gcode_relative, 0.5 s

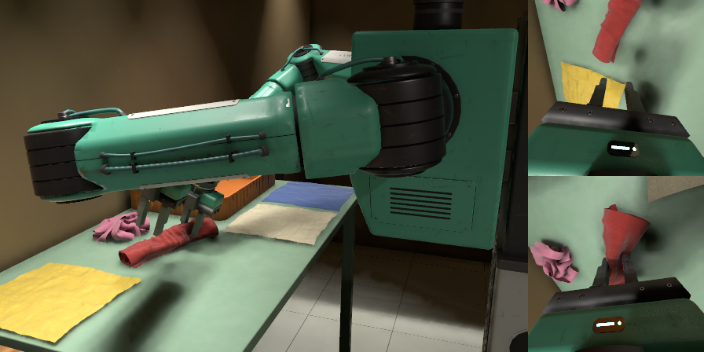R 627 -192 31, 34 1 -94, -94 -1 -34, 24. L 606 -2 113, 35 0 -94, -94 -1 -35, 35. Base. Camera -11 852 489, 37 -89 -26, -92 -38 -1

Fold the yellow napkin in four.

T1 G91 G1 X-11.6 Y-0.2 Z-1.7 A0.0 B0.0 C0.0 S41.7
T2 G91 G1 X-0.2 Y-0.3 Z0.1
